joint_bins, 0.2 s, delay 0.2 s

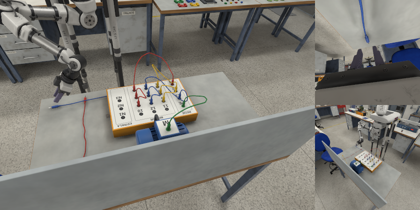R joints 70 109 -108 130 70 -96 -34, 610 -205 64, 5 -63 -77, 100 7 0, 30. Torso joints 606. Base. Camera 1361 56 746, -63 23 -74, 29 96 5

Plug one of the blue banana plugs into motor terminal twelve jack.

124 125 123 127 124 125 132 71 128 128 128 128
